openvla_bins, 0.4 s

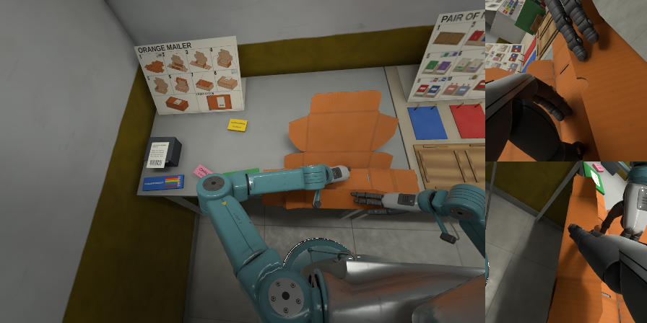R 482 159 728, 25 39 88, -89 -27 37, 32, tips 56 103 74, 27 143 96, 7 158 97. L 330 57 809, 13 13 98, -96 27 10, 41, tips 12 -21 123, 20 -76 125, 4 -79 125. Base. Camera 1648, -15 -38 -91

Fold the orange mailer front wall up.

126 128 120 129 126 129 41 128 128 128 128 128 128 126 125 130 128 128 128 128 128 128 129 128 128 128 128 128 128 128 128 128 128 128 128
